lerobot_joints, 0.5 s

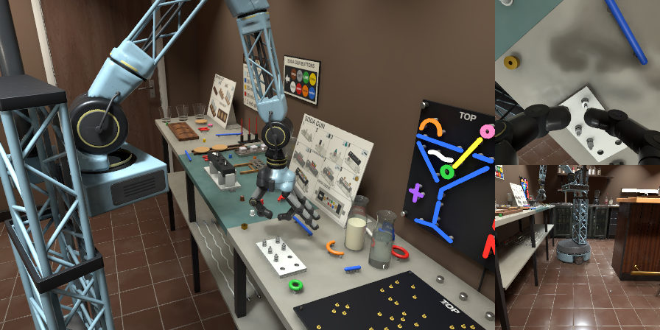R joints 19 36 -11 132 29 14 4, 469 -222 987, 1 1 -100, 51 -86 0, 14, tips 0 -20 158, 30 122 160, 0 18 161, -30 125 157. Torso joints 682. Base. Camera -242 -886 1554, 62 69 -37, 74 -67 0
{"j1.pos": 19.3, "j2.pos": 35.8, "j3.pos": -10.6, "j4.pos": 132.3, "j5.pos": 28.6, "j6.pos": 13.9, "j7.pos": 3.7, "grip.pos": 9, "thumb_x.pos": 0.0, "thumb_y.pos": -19.8, "thumb_z.pos": 157.6, "index_x.pos": 30.3, "index_y.pos": 121.7, "index_z.pos": 159.7, "middle_x.pos": 0.0, "middle_y.pos": 17.7, "middle_z.pos": 160.5, "ring_x.pos": -30.3, "ring_y.pos": 124.8, "ring_z.pos": 156.9, "t1.pos": 681.8, "forward.pos": 0.0, "left.pos": 0.0, "turn_left.pos": 0.0}

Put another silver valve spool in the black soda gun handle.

{"j1.pos": 24.9, "j2.pos": 39.2, "j3.pos": -7.7, "j4.pos": 131.4, "j5.pos": 30.0, "j6.pos": 10.5, "j7.pos": 1.7, "grip.pos": 9, "thumb_x.pos": 0.0, "thumb_y.pos": -19.2, "thumb_z.pos": 157.8, "index_x.pos": 30.3, "index_y.pos": 125.4, "index_z.pos": 156.1, "middle_x.pos": 0.0, "middle_y.pos": 17.4, "middle_z.pos": 160.4, "ring_x.pos": -30.3, "ring_y.pos": 124.2, "ring_z.pos": 157.5, "t1.pos": 681.8, "forward.pos": 0.0, "left.pos": 0.0, "turn_left.pos": 0.0}
